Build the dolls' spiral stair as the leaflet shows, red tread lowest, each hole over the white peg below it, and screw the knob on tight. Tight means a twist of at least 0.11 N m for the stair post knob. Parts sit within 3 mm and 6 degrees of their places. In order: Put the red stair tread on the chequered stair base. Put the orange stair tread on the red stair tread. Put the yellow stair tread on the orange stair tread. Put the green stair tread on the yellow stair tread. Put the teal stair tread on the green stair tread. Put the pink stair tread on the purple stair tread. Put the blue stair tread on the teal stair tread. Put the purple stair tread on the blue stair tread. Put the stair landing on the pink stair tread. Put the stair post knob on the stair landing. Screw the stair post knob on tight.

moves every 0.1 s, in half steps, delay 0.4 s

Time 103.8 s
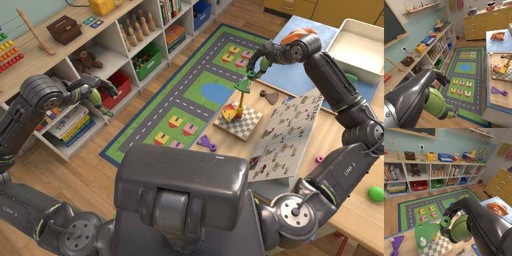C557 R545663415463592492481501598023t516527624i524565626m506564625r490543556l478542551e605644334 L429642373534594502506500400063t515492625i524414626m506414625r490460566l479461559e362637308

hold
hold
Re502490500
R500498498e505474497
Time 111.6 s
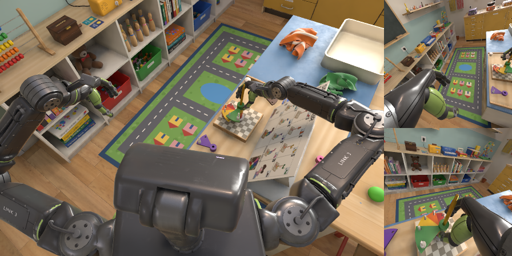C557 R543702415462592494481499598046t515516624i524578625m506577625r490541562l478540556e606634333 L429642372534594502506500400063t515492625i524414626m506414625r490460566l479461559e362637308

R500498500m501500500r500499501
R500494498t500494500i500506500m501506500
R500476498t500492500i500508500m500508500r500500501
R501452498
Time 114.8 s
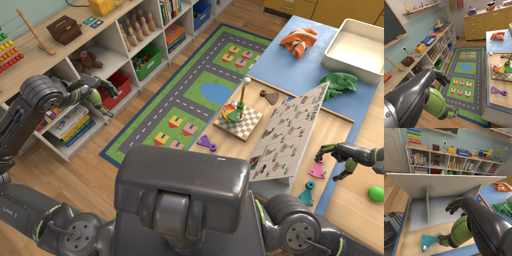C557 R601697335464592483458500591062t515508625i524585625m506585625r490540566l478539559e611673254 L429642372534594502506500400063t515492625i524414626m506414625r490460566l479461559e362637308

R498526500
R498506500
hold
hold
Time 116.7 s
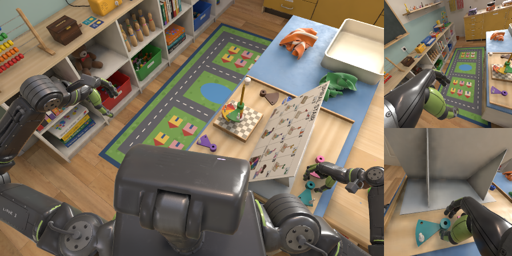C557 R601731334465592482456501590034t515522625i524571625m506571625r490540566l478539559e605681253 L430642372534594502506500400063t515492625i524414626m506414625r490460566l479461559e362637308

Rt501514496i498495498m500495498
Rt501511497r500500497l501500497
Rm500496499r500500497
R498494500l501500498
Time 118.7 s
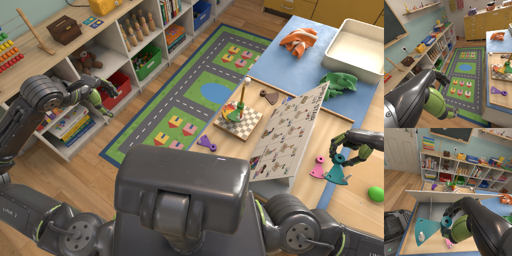C557 R602671335467592478444500583022t514527624i524564625m506565625r490542556l478542551e618662264 L430642372534594502506500400063t515492625i524414626m506414625r490460566l479461559e362637308

R426500599500488502500
R426504599500488500500
R426506599500488500500
R426508599502488501500
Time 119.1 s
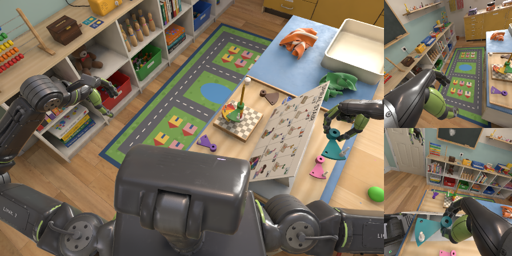C557 R593656349470592474436501577022t514527624i524564625m506565625r490542556l478542551e623648280 L430642372534594502506500400063t515492625i524414626m506414625r490460566l479461559e362637308

R425512597502490501500e465450598
R425514597502490500500
R425514597502488500500
R427518595502488500500
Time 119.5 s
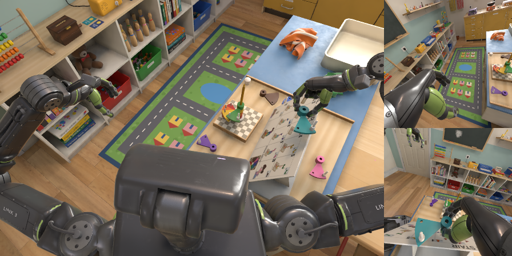C557 R577656371472591471429501570022t514527624i524564625m506565625r490542556l478542551e621634300 L430642372534594502506500400063t515492625i524414626m506414625r490460566l479461559e362637308

R428518592504490499500
R431518587502492500500e419494588
R442520574502496500500e424498575
R457524558502498500500e437512555
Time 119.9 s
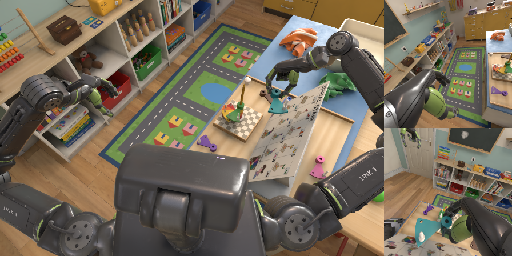C557 R561659392475591468423501563022t514527624i524564625m506565625r490542556l478542551e611625323 L429642372534594502506500400063t515492625i524414626m506414625r490460566l479461559e362637308

R477528533e465528533
R493528512
R502518501
hold
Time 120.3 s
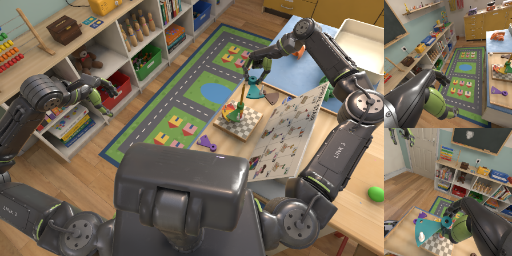C557 R546664411478592467419501558022t514527624i524564625m506565625r490542556l478542551e594624343 L429642373534594502506500400063t515492625i524414626m506414625r490460566l479461559e362637308

hold
hold
hold
hold
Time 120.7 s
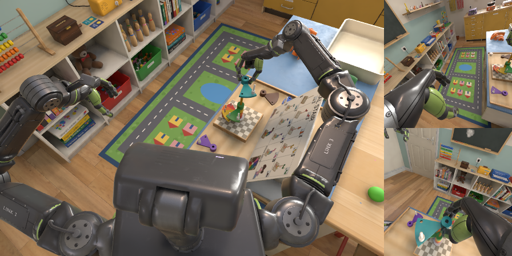C557 R542669416478592467418501558022t514527624i524564625m506565625r490542556l478542551e590628347 L429642372534594502506500400063t515492625i524414626m506414625r490460566l479461559e362637308

R503498495
hold
hold
hold
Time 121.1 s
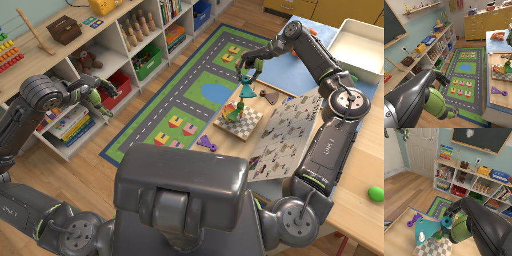C557 R542670416478592467418501558022t514527624i524564625m506565625r490542556l478542551e590628347 L429642372534594502506500400063t515492625i524414626m506414625r490460566l479461559e362637308

R499502496504502501500
R497506495506504500500
R499510496
R500512498502500500500
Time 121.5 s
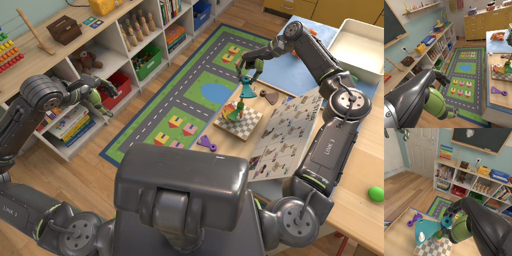C557 R543670416478592468419501558022t514527624i524564625m506565625r490542556l478542551e590628347 L429642372534594502506500400063t515492625i524414626m506414625r490460566l479461559e362637308

R500514498
R500516498
R501518498
R501518498
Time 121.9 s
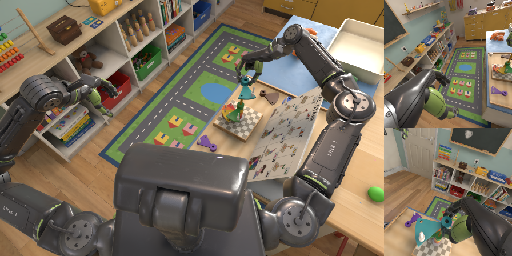C557 R542671416477593470419499559022t514527624i524564625m506565625r490542556l478542551e592629345 L429642372534594502506500400063t515492625i524414626m506414625r490460566l479461559e362637308

R499520496
R500526498
R501536498
R501544498
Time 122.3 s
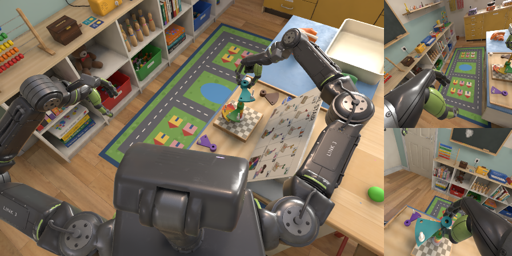C557 R542675416478593471419499559022t514527624i524564625m506565625r490542556l478542551e593631345 L429642372534594502506500400063t515492625i524414626m506414625r490460566l479461559e362637308

R501546498e499516502
R501544498t502511497m500494498r499501500e498514500
R501538498
R501530498
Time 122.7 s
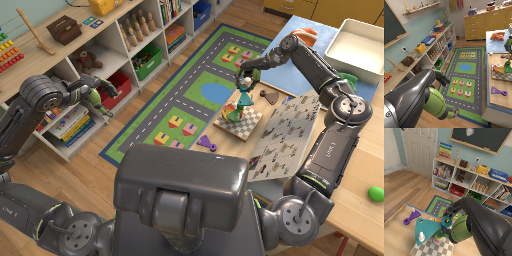C557 R542680416478593471419499559022t514527624i524564625m506565625r490542556l478542551e593634346 L429642372534594502506500400063t515492625i524414626m506414625r490460566l479461559e362637308

R500514498
hold
hold
R501496498
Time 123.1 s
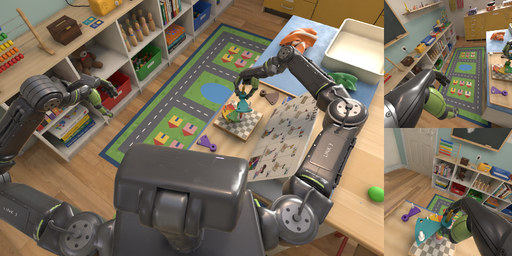C557 R542691415478593471419499559022t515527624i524564625m506565625r490543556l478542551e593638346 L429642372534594502506500400063t515492625i524414626m506414625r490460566l479461559e362638308

hold
R500500498502496500500
R500502498504492501500
R500504498
R501504498500498500500
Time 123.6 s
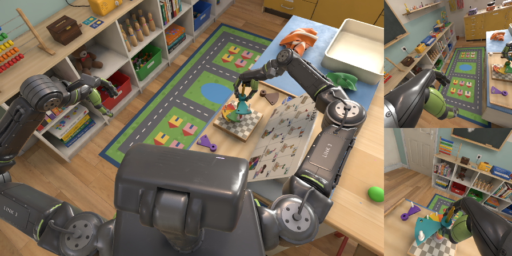C557 R542694415478593471419499559022t515527624i524564625m506565625r490543556l478542551e593639346 L429642372534594502506500400063t515492625i524414626m506414625r490460566l479461559e362637308

R501504498
R500506498
R501504498500504500500t500511498
R501500498500510500500
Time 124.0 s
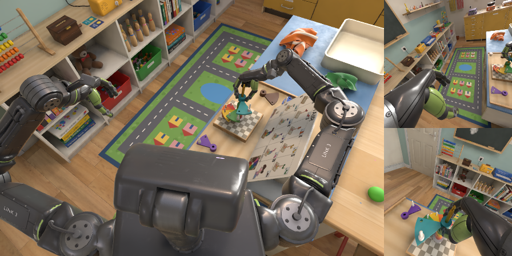C557 R542694415479593472417498556022t515527624i524564625m506565625r490543556l478542551e592640346 L429642372534594502506500400063t515492625i524414626m506414625r490460566l479461559e362637308

R501498498502518500500
R501500498502520500500
hold
R502500500500498500500
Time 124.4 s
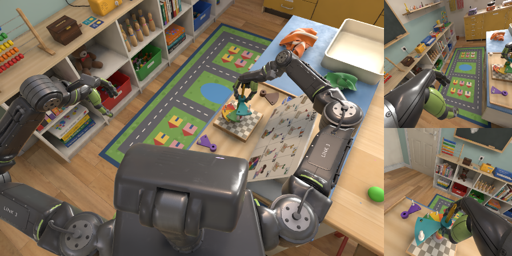C557 R542696415479593471417499556022t515527624i524564625m506565625r490543556l478542551e592640346 L429642372534594502506500400063t515492625i524414626m506414625r490460566l479461559e362637308

R500504500500490500500
R500506500500488502500
R501508498500490500500
R501508498500494500500
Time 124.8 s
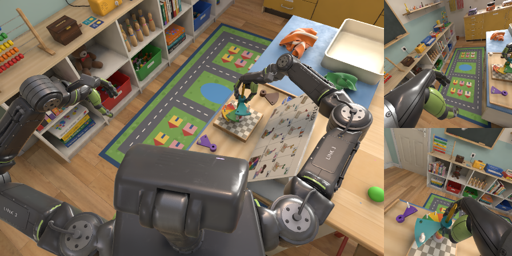C557 R542696415476594474424498565022t514527624i524564625m506565625r490543556l478542551e596639344 L429642372534594502506500400063t515492625i524414626m506414625r490460566l479461559e362637308

R500508498
R500510498500498500500
R501510498500496500500
R501510498e492500508
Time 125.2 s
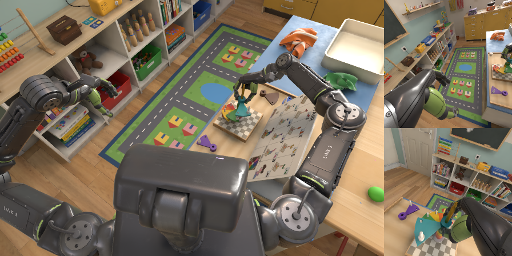C557 R542698415478593472420498559022t515527624i524564625m506564625r490543556l478542551e593641345 L429642372534594502506500400063t515492625i524414626m506414625r490460566l479461559e362637308

R500508498
R500508500
R501506498
R501502498
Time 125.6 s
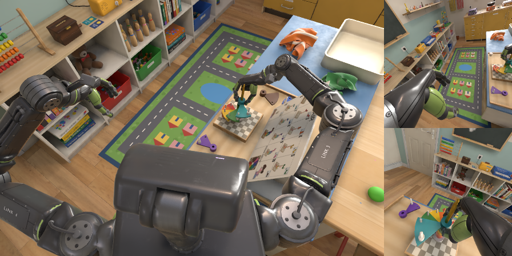C557 R542700415478593472418498557022t515527624i524564625m506564625r490543556l478542551e592643346 L429642372534594502506500400063t515492625i524414626m506414625r490460566l479461559e362637308

hold
hold
R501500498t500509498i500496499m500496499
R500498498t500503500i500499500m500499500
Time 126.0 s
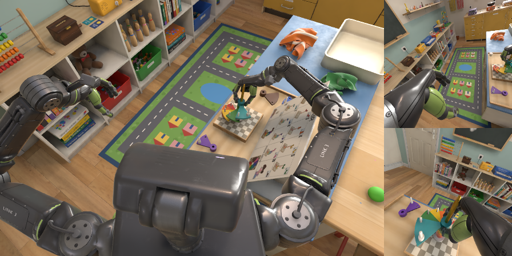C557 R542702415478593472418498557022t515527624i524564625m506564624r490543556l478542551e592643347 L429642372534594502506500400063t515492625i524414626m506414625r490460566l479461559e362637308

Rt500499500i500501500m500501500
R500496498t500497500i499503500m500503500
R501494498t500495500i500505500m500505500
R501486498t500489499i500513499m500513500r500498503l501498504
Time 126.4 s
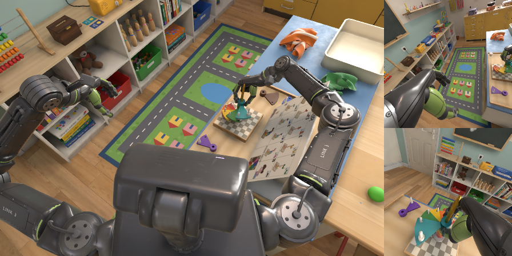C557 R542702415478593472418498557023t515527624i524564625m506564625r490543556l478542551e592643347 L429642372534594502506500400063t515492625i524414626m506414625r490460566l479461559e362637308

R500468498t500492500i500511500m500510500r501497504l500499503
R499452496i500507500r500499505l501498506
R501446496t500499500r500499503
R500450498t500501500l500500503
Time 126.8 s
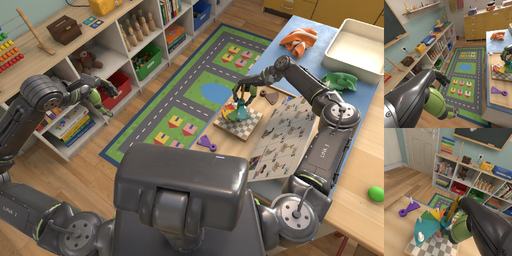C557 R542701415478593472418498557031t515522625i524568625m506569625r490543556l478542551e592642347 L429642372534594502506500400063t515492625i524414626m506414625r490460566l479461559e362637308

R500470498r500500502l500500502
R500488498r500500502
Rr500500502
Rr500500502l501500501
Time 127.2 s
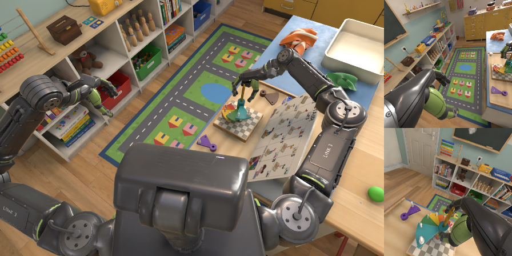C557 R542693415478593472418498557047t515515624i524578625m506577625r490541561l479539556e593639346 L429642372534594502506500400063t515492625i524414626m506414625r490460566l479461559e362637308

R500496498t500494500i500506500m500506500r500500502
R501476498t500492500i500508500m500508500r500500502
R503452497l500500501e499472496
R505424497
R507404496
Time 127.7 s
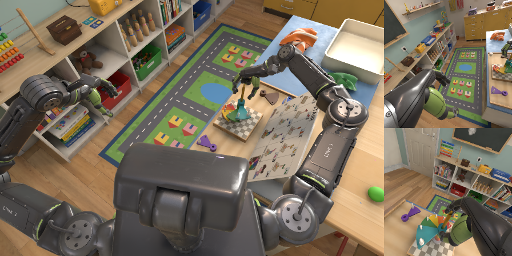C557 R542689416478593472418498557046t515516624i524578625m506577625r490540564l479539559e593637346 L429642372534594502506500400063t515492625i524414626m506414625r490460566l479461559e362637308

R523394486
R542398471500502500500
R568424452500508500500e548470447
R587456437501514498500e566482428
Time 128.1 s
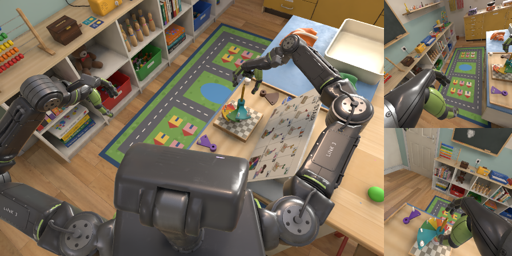C557 R543677416478593472418498557061t515509624i524585625m506585625r490540566l479539560e593633345 L429642372534594502506500400063t515492625i524414626m506414625r490460566l479461559e362637308

R597478428503518495500e574500409
R598492424503520495500e570516402
R597496426503522495500e560522402
R597496426503522495500
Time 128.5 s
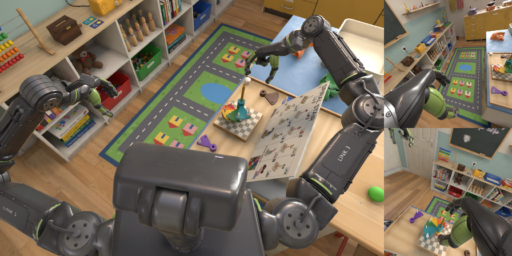C557 R554659409477594473421498561061t515509624i524585625m506585625r490540566l479539560e599625339 L429642372534594502506500400063t515492625i524414626m506414625r490460566l479461559e362637308

R595496427503520495500
R597496426503520495500
R597496426503520495500
R595494427502522493500
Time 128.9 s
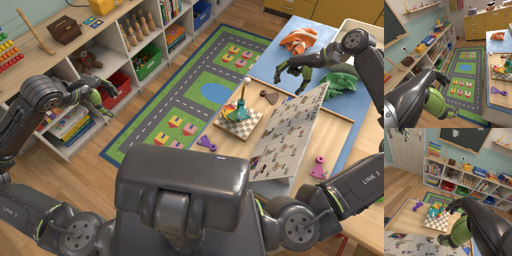C557 R573657395476595479430498571061t515509624i524585625m506585625r490540566l479539560e615627317 L430642372534594502506500400063t515492625i524414626m506414625r490460566l479461559e362637308

R595498427500522494500
R593508427500520494500
R581538436502520493500
R564568449502520493500e496548433
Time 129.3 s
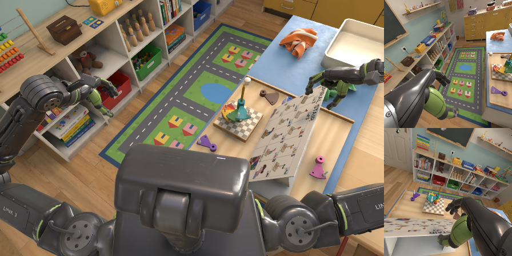C557 R597657377477596486444498583062t515509624i524585625m506585625r490540566l479539560e622636298 L430642372534594502506500400063t515492625i524414626m506414625r490460566l479461559e362637308

R538596470500522494500e491552438
R512610489500520494500
R500616498500518494500
R496618501501514496500
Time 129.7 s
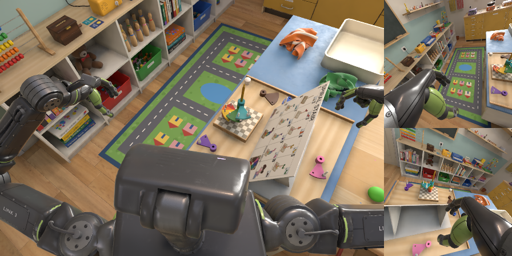C557 R614661364479597491456499590062t515509624i524585625m506585625r490540566l479539560e623645282 L430642372534594502506500400063t515492625i524414626m506414625r490460566l479461559e362637308

R494618501501508498500e492518477
R494616501e496516491
R497602503e498512499
R498588500e499508504
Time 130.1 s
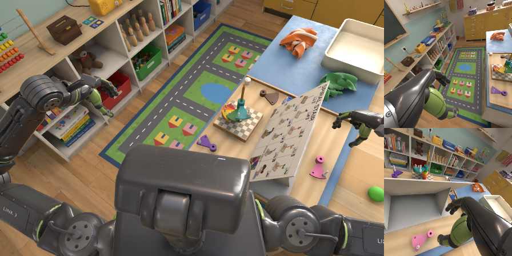C557 R620684360482598494470500595062t515509624i524585625m506585625r490540566l479539560e622653270 L430642372534594502506500400063t515492625i524414626m506414625r490460566l479461559e362637308

R498568500e500504506
R498548500e501500506
R498524500e501502504
hold
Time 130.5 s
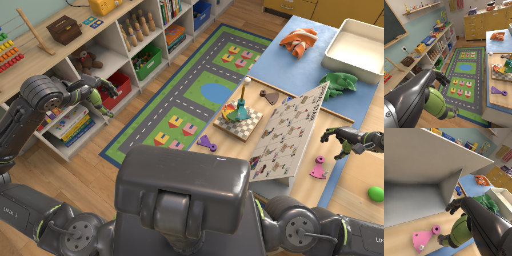C557 R619712360483598495473501596062t515509624i524585625m506585625r490540566l479539560e620656268 L430642372534594502506500400063t515492625i524414626m506414625r490460566l479461559e362637308

hold
hold
hold
hold
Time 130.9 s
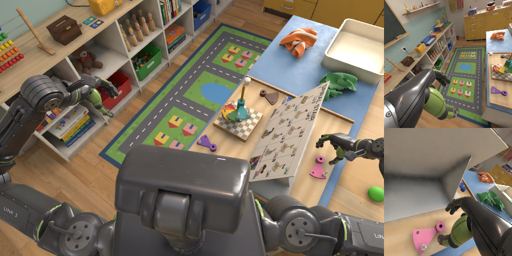C557 R619721360483598495473500596062t515509624i524585625m506585625r490540566l479539560e621657269 L430642372534594502506500400063t515492625i524414626m506414625r490460566l479461559e362637308

R496498501
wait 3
R498524499t500513500i500488500m500488500
R498550499
R500552498t500513500i500488500m500488500
